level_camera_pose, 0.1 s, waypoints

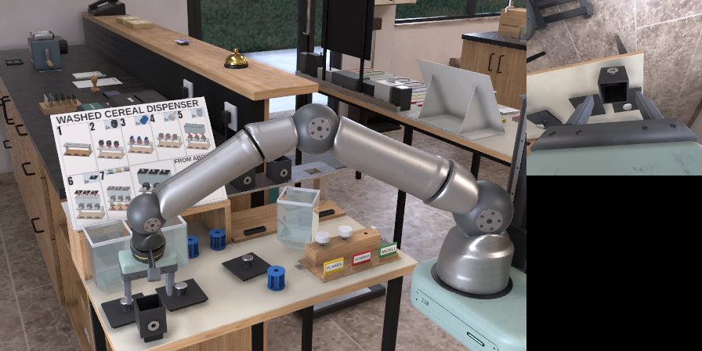R -243 694 1033, -10 97 24, -92 0 -38, 76. Base. Camera 809, 0 38 93, 100 0 0
R439673508490597524408500462076 B500500500

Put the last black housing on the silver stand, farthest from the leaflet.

R439681510490597524408500461076
